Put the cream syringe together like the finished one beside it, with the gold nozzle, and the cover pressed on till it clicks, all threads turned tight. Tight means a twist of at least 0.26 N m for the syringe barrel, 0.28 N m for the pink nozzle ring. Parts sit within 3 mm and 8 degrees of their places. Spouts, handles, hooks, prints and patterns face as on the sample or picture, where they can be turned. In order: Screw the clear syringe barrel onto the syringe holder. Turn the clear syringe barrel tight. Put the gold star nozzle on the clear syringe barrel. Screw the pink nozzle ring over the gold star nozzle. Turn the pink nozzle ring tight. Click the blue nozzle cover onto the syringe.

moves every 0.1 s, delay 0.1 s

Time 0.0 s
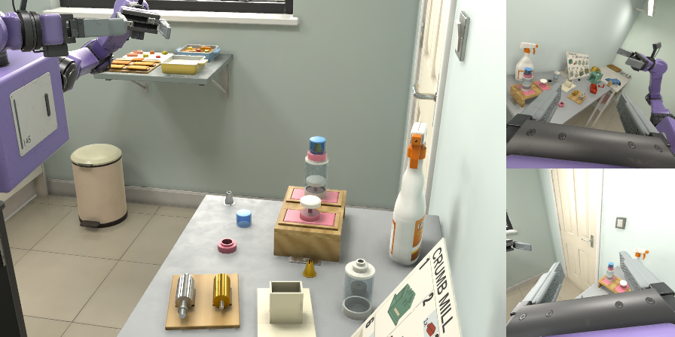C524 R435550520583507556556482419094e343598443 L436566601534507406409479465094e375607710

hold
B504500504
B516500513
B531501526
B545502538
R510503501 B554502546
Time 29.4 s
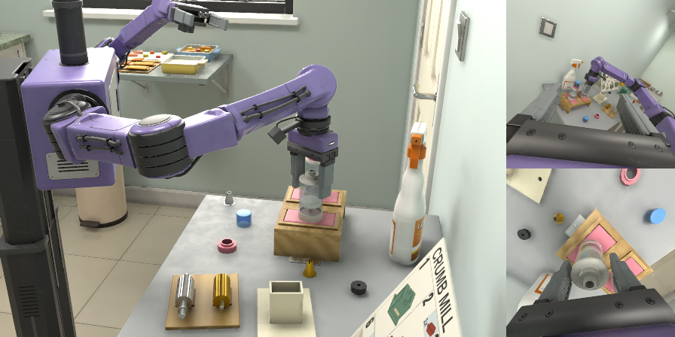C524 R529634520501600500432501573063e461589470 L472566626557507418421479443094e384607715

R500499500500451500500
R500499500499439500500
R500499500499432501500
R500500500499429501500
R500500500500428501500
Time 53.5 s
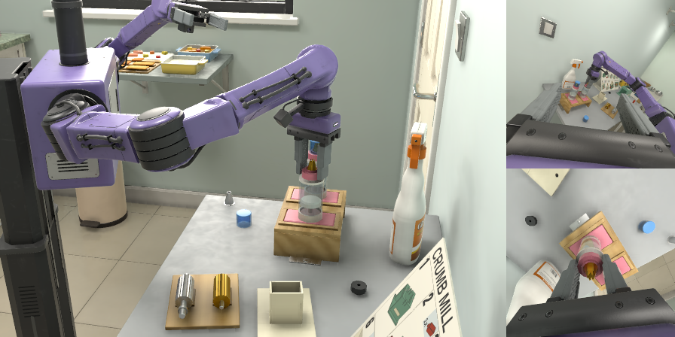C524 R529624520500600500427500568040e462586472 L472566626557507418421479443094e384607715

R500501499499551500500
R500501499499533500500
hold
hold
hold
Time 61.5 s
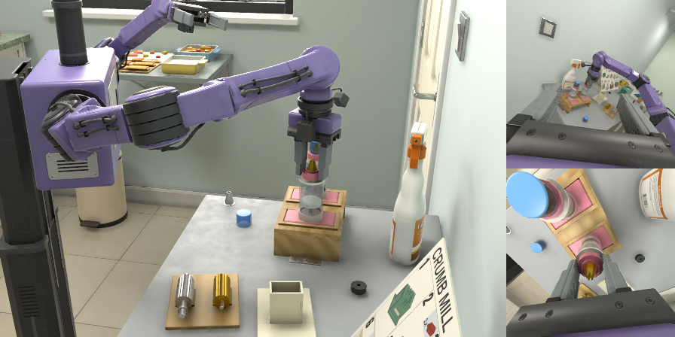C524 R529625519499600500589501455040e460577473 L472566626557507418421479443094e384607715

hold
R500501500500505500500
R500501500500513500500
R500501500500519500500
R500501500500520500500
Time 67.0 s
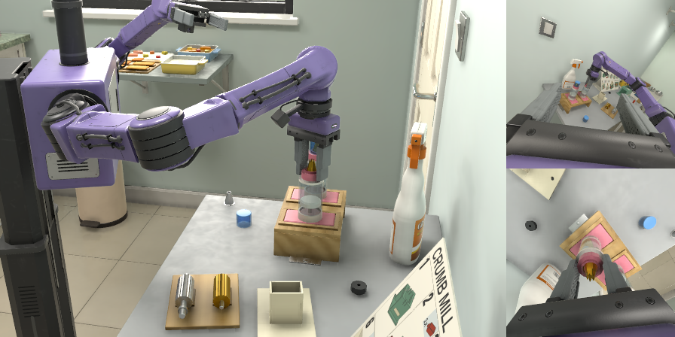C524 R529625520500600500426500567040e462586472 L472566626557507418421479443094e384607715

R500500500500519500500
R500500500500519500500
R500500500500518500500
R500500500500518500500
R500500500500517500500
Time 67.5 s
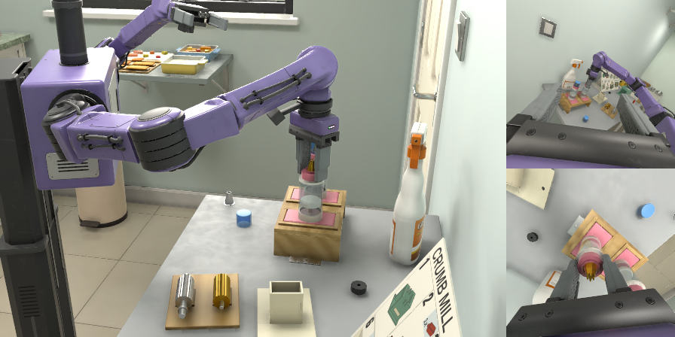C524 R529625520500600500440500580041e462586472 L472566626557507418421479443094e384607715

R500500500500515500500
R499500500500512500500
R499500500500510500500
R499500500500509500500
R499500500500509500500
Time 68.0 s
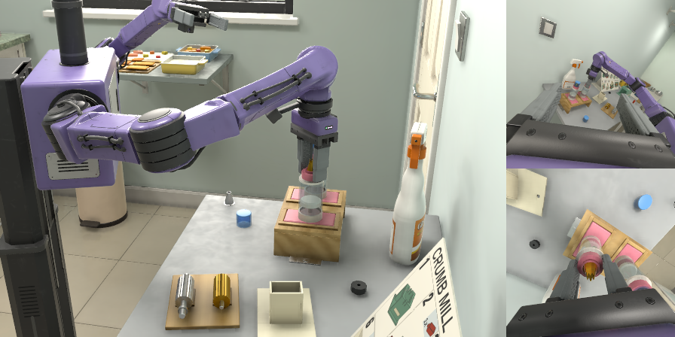C524 R529625520500600500451500587041e462587472 L472566626557507418421479443094e384607715

R499500500500509500500
R500500500500508500500
R500500500500508500500
R500500500500508500500
R500500500500509500500
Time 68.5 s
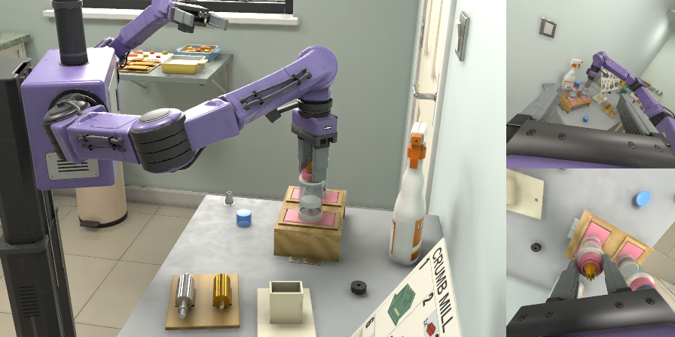C524 R529625520500600500456501590040e462587472 L472566626557507418421479443094e384607715

R500500500500509500500
R499500500500509500500
R499500500500511500500
R500500500500513500500
hold
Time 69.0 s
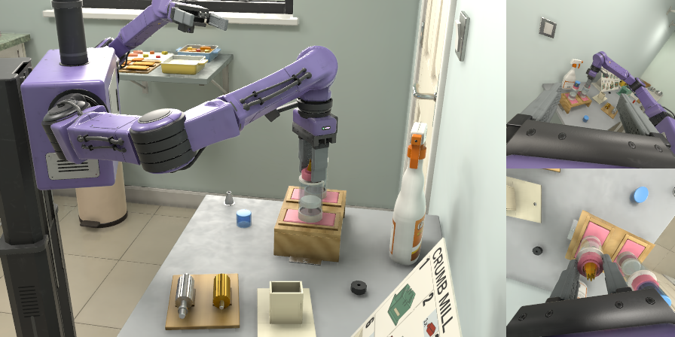C524 R529625520500600499462501593041e462587472 L472566626557507418421479443094e384607715

R500500500500509500500
hold
hold
hold
R500500500500504500520
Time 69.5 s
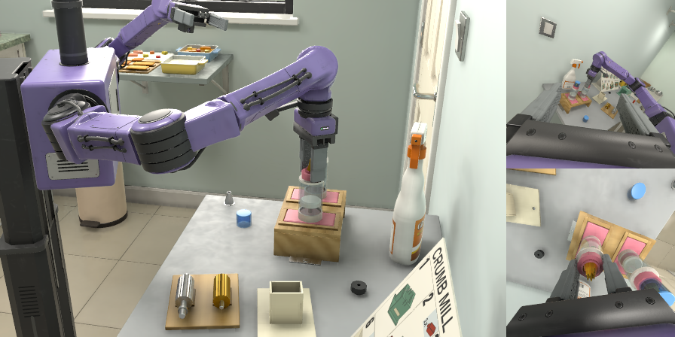C524 R529625520500600499468501595040e462587472 L472566626557507418421479443094e384607715

hold
R500500500
hold
R500499500
R500495500
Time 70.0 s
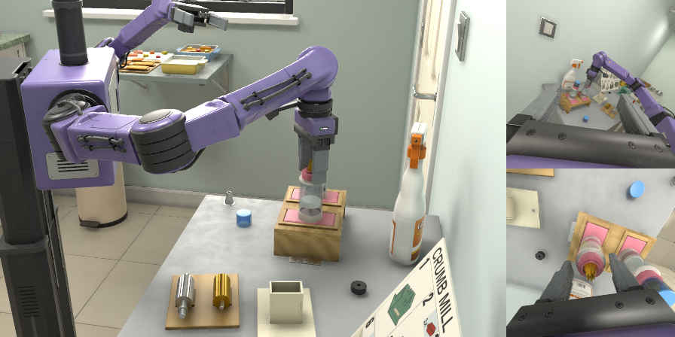C524 R529625520500600499471501596060e463587472 L472566626557507418421479443094e384607715

R499489500
R498479501500498499500
R496471502500494499500
R491464506500487498500
R486463510500478498500
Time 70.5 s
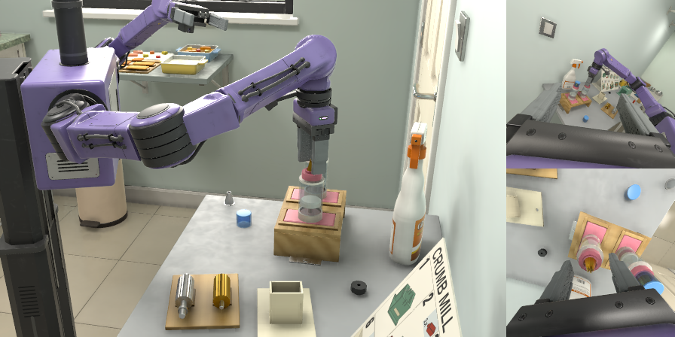C524 R529618520501600499468501595060e462585472 L472566626557507418421479443094e384607715

R478469515499466497500
R471478520498456496500
R466490523498448495500
R463501525497443495500
R462511525496440495500
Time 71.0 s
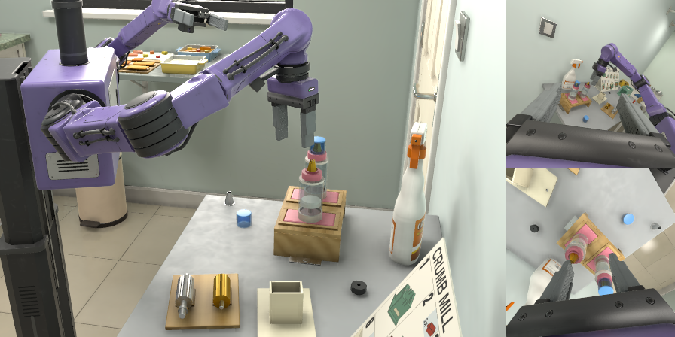C524 R519609527507600500425505566060e459579471 L472566626557507418421479443094e384607715

R463518525495438494500
R465525524494438494500
R468530523494438494500
R471535521493439494500
R475539518492439494500e494514491
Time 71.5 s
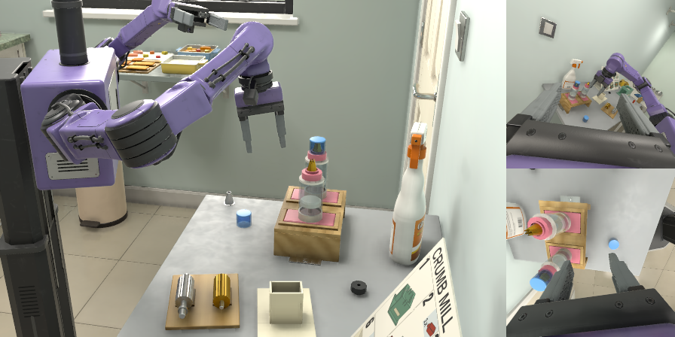C524 R505617536515599501402515487060e455582466 L472566626557507418421479443094e384607715

R478543515491439493500e495517492
R482545513490439493500
R485547511489440492500
R488548509489440492500
R491548508488441492500
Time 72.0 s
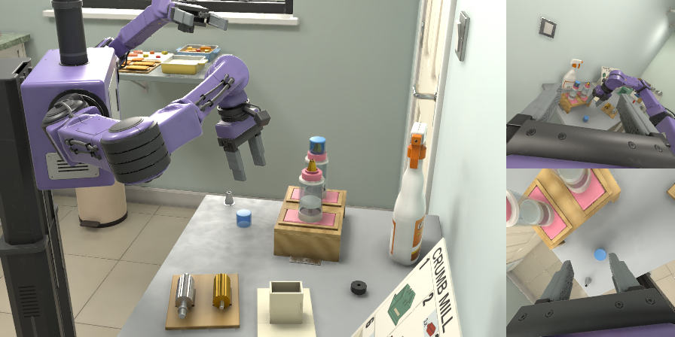C524 R497634542523597504446516418060e453587463 L472566626557507418421479443094e384607715

R493547506488443492500
R495542504489449492500
R497536503491457493500
R498527502493468495500
R499519501495478496500
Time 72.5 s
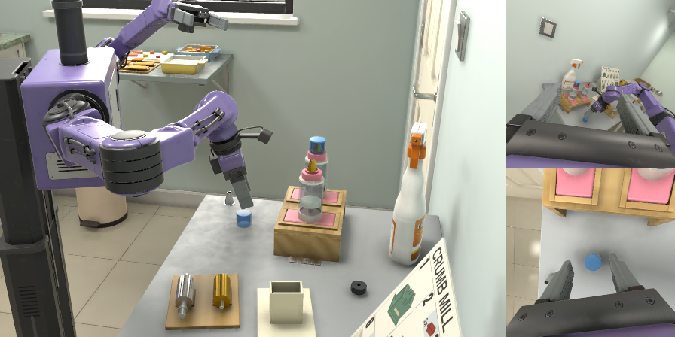C524 R495652544529596508514504401060e451592461 L472566626557507418421479443094e384607715

hold
R500505500
hold
R500500500500499500500
R500500500
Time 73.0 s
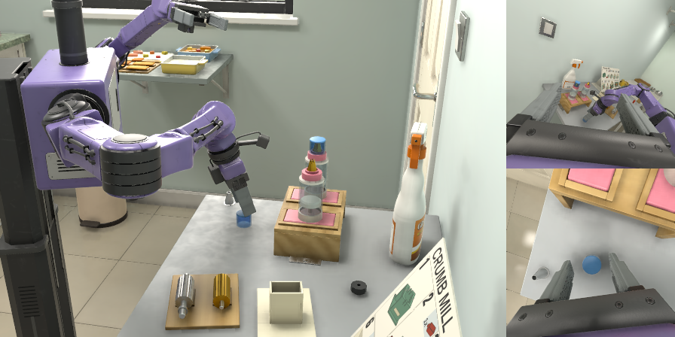C524 R495655544530595509528500404060e451593461 L472566626557507418421479443094e384607715

hold
hold
R500502500500500500495
R499506499500500500492
R499512499
R499517499
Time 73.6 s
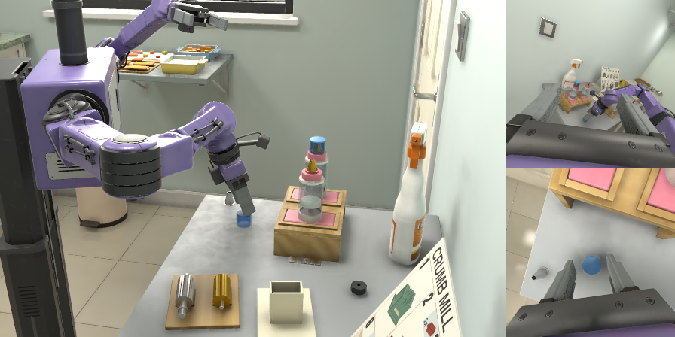C524 R495656544530595509529500404052e451593461 L472566626557507418421479443094e384607715

R500519500
R500518500
R500514500
R500509500
hold
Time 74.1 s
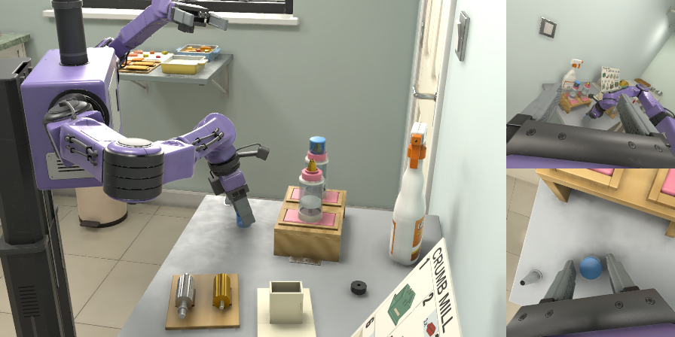C524 R495663544530595509529500404052e451595461 L472566626557507418421479443094e384607715

hold
hold
R500500500500500500475
hold
hold
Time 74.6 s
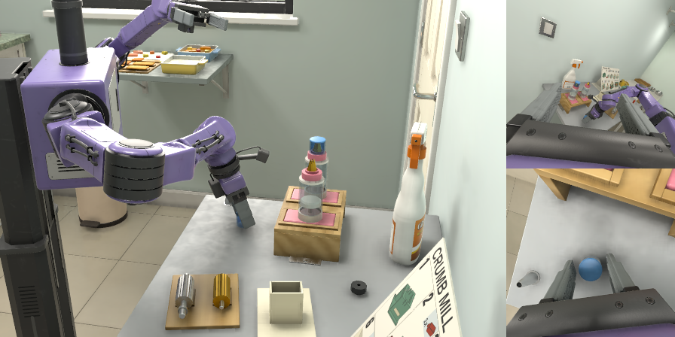C524 R495664544530595509529500404052e452596461 L472566626557507418421479443094e384607715

hold
hold
R500500500500500500493
R500500500500500500504
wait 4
R500495500500501500500
R500490500
R500479499500502500500
R501469498500503500500
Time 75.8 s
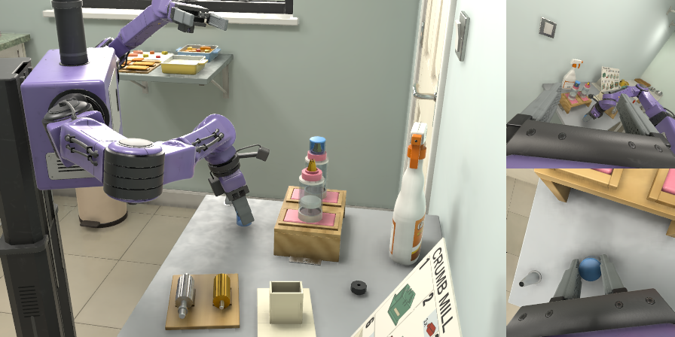C524 R495662544530595509528500404034e452595461 L472566626557507418421479443094e384607715

R503456497500505500500
R505446496500506500500
R508439495499507500500
R511435493499507500500e499483502
R515435490499507500500
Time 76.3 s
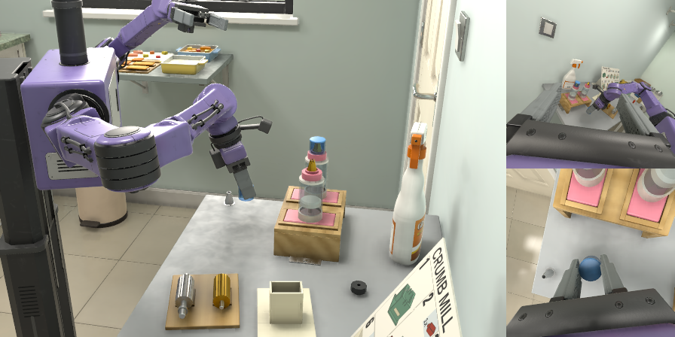C524 R497643543531595506521500402034e450590461 L472566626557507418421479443094e384607715

R519437486500508500500
R525441482500508500500
R530445479500508500500
R537453475500507500500
R542460471500507500500
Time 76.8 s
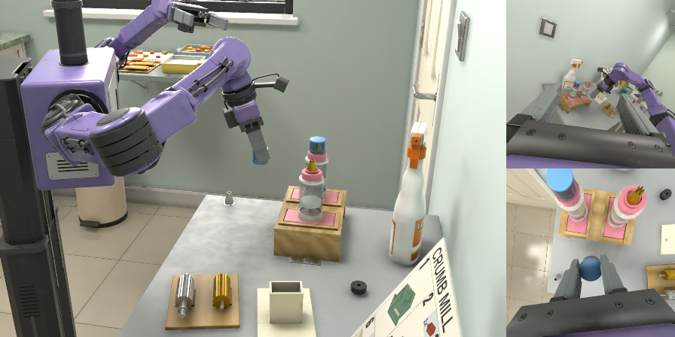C524 R506619536531595503511499401034e450583462 L472566626557507418421479443094e384607715

R546470468500507500500
R548479466500507500500
R545488468500507500500
R539494472499506499500
R530498479
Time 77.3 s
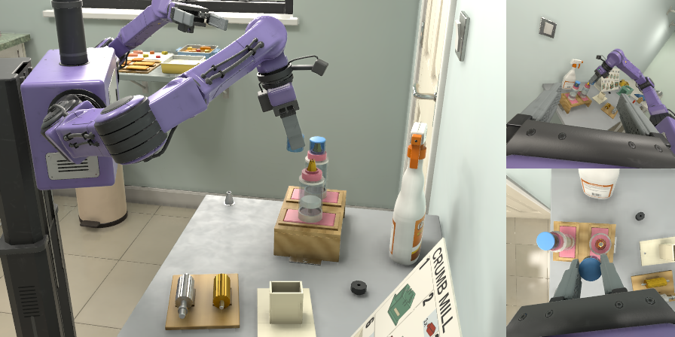C524 R523609524530595501502500400034e451579464 L472566626557507418421479443094e384607715

R521500486
R512501492500501499500
R506500496500501500500
hold
hold
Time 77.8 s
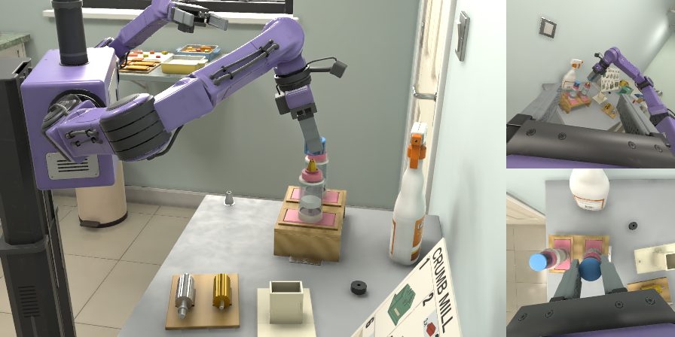C524 R530609519531595499499499400034e453579466 L472566626557507418421479443094e384607715

hold
R499503500
R499507500
R499512500
R499516501
R499518501501500499500
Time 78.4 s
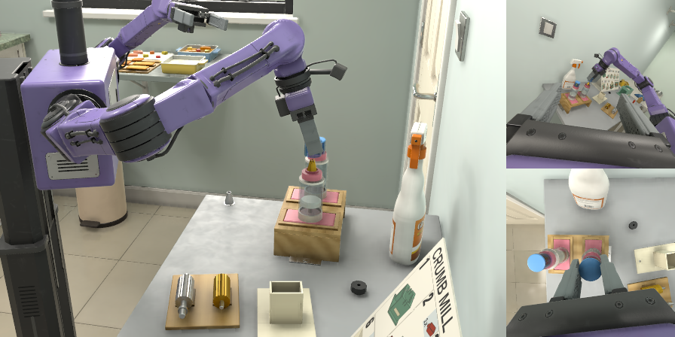C524 R530611519531595499499499400034e453579466 L472566626557507418421479443094e384607715

R500517501
R500513500
R500509500500500500500
hold
R500503500
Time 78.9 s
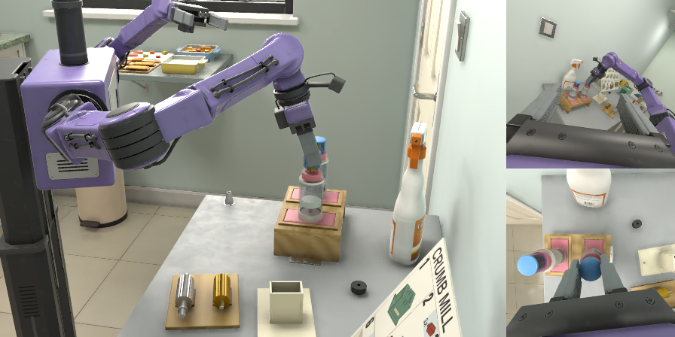C524 R530617520532595500499500400034e452582464 L472566626557507418421479443094e384607715

hold
hold
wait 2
R500501499
hold
R500503500
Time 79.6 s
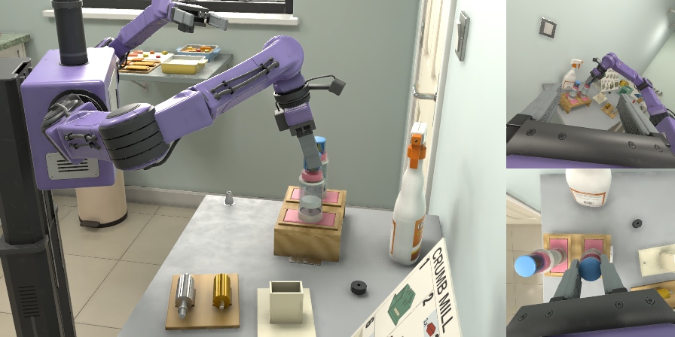C524 R530618520531595499499500400034e452582464 L472566626557507418421479443094e384607715

R500504500
R500506500
R500508500
R501509500
R501511499
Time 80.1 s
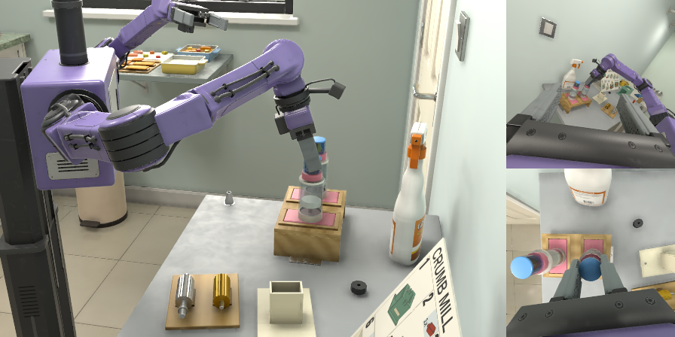C524 R530619519532595499499500400034e452583464 L472566626557507418421479443094e384607715

R502514499
R502517499
R503520499
R503522498
R503523498
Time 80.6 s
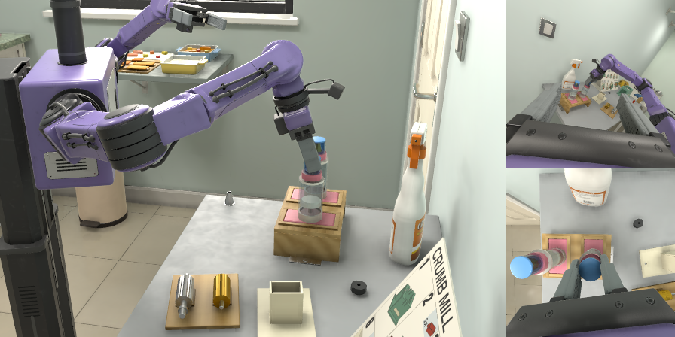C524 R530619520532595499499500400034e452583464 L471566626557507418421479443094e384607715

hold
hold
R503520498
R502516499
R501510499
R501504499
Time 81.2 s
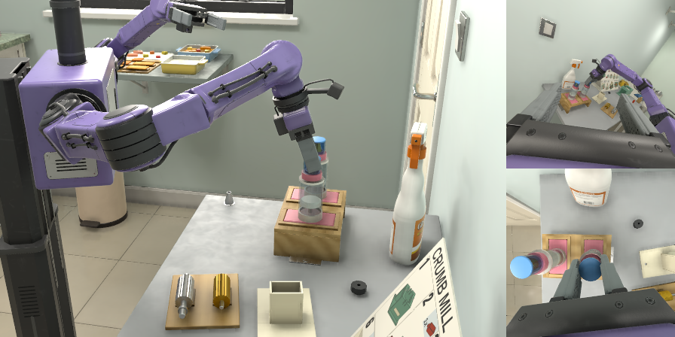C524 R530619520533594499499500400034e452583464 L471566627557507418421479443094e384607715

R500500500
R500497500
hold
R499497500
hold
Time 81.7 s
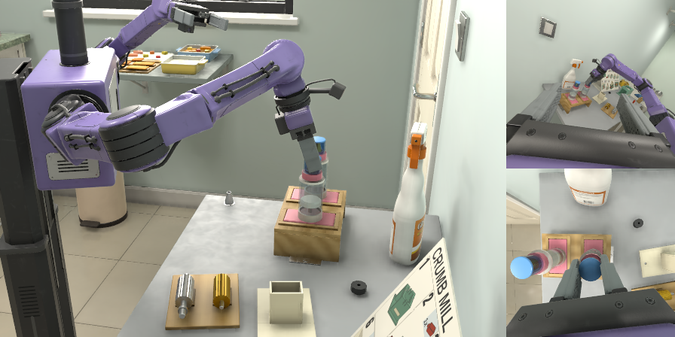C524 R530619519531595500499500400034e452583464 L472566626557507418421479443094e384607715

R499498500
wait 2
R500500500
R500501500
R499502500
R499502500500500500521
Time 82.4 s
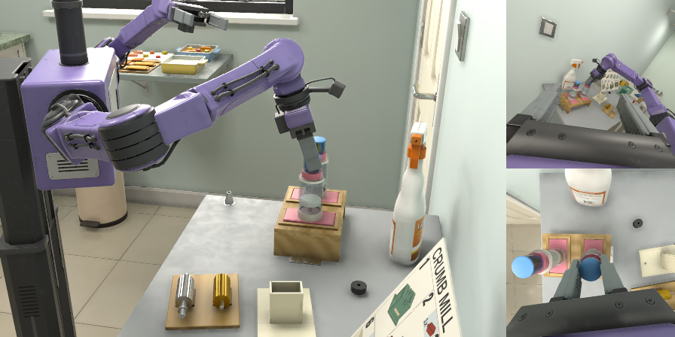C524 R530619519531595500499500400034e452582464 L472566626557507418421479443094e384606715

hold
hold
hold
R500500500500500500504
R500496500
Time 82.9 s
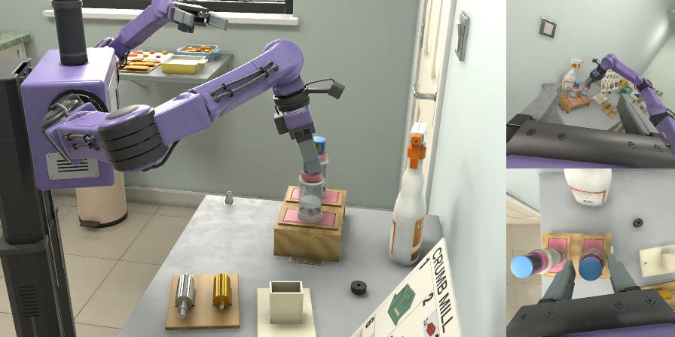C524 R530619519531595500499500400059e452583464 L472566626557507418421479443094e384607715

R499490500500500500510
R497480500
R493470500500500500516
R486460500
R477455500500500500509
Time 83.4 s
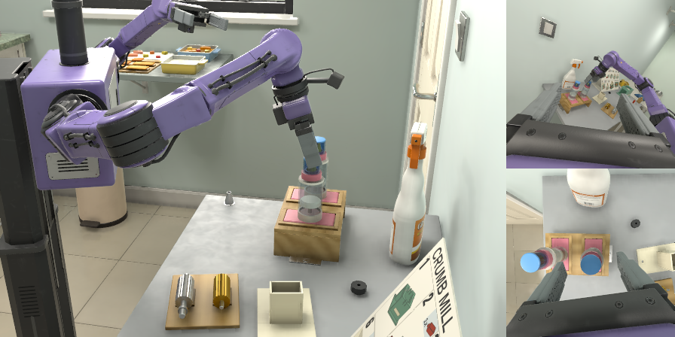C524 R529613519531595500499500400085e452581464 L472566626557507418421479443094e384607715

R467457501
R459463501e485495492
R457474500
R459483500
R467492500
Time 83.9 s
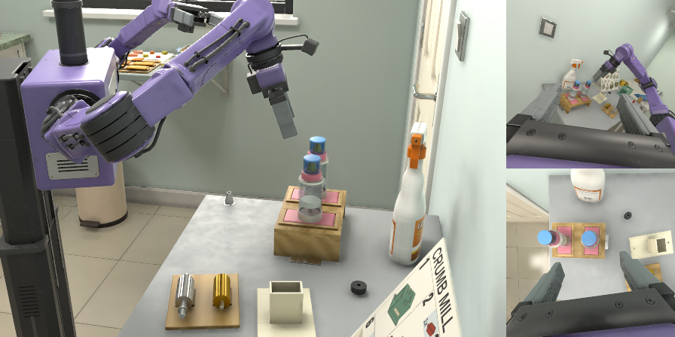C524 R515598520532595500499500400094e447577462 L472566626557507418421479443094e384607715

R476497500
R486500500
hold
hold
hold
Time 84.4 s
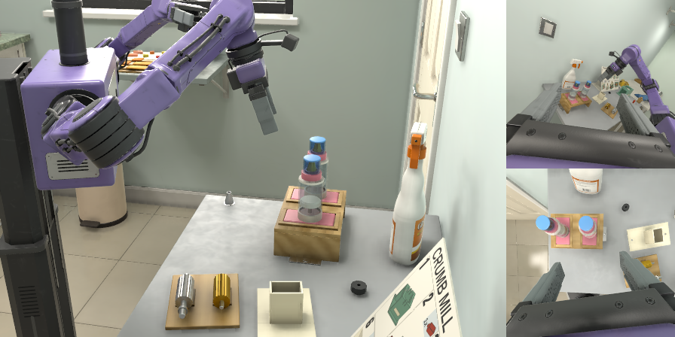C524 R508597520532595500499500400094e443579460 L472566626557507418421479443094e384607715

hold
hold
hold
hold
hold
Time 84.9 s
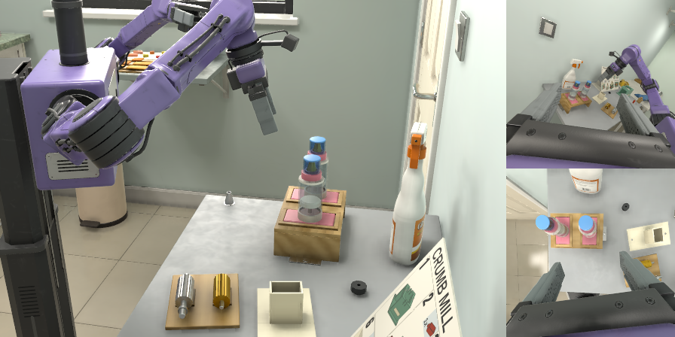C524 R508597520532595500499500400094e443579460 L472566626557507418421479443094e384607715

hold
hold
hold
hold
hold
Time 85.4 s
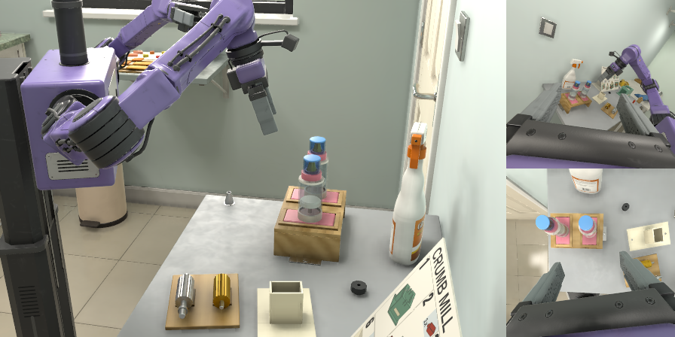C524 R508597520532595500499500400094e443579460 L472566626557507418421479443094e384607715

done
